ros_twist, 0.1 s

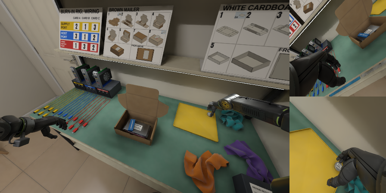R 523 -546 91, -7 5 -100, 90 -44 -8, 57, tips 13 4 105, 17 74 105, 3 74 105, -10 75 102, -23 77 91. L 420 338 222, 0 0 -100, -91 42 0, 31, tips 12 -18 104, 18 -61 105, 4 -61 106, -11 -61 102, -23 -62 91. Base. Head -8 40. Camera 136 -13 630, 75 -11 -65, -14 -99 0

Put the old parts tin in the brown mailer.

right_twist: {linear: {x: 0.081, y: -0.167, z: -0.019}, angular: {x: -0.14, y: -0.18, z: -0.14}}
right_gripper: {position: 0.058}
right_thumb: {thumb_x: 0.000, thumb_y: 0.000, thumb_z: 0.000}
right_index: {index_x: 0.000, index_y: 0.000, index_z: 0.000}
right_middle: {middle_x: 0.000, middle_y: 0.000, middle_z: 0.000}
right_ring: {ring_x: 0.000, ring_y: 0.000, ring_z: 0.000}
right_little: {little_x: 0.000, little_y: 0.000, little_z: 0.000}
left_twist: {linear: {x: 0.000, y: -0.003, z: 0.001}, angular: {x: 0.00, y: 0.00, z: 0.00}}
left_gripper: {position: 0.031}
left_thumb: {thumb_x: 0.000, thumb_y: 0.000, thumb_z: 0.000}
left_index: {index_x: 0.000, index_y: 0.000, index_z: 0.000}
left_middle: {middle_x: 0.000, middle_y: 0.000, middle_z: 0.000}
left_ring: {ring_x: 0.000, ring_y: 0.000, ring_z: 0.000}
left_little: {little_x: 0.000, little_y: 0.000, little_z: 0.000}
cmd_vel: {linear: {x: 0.000, y: 0.000}, angular: {z: 0.00}}
head: {pan: 0.00, tilt: 0.00}
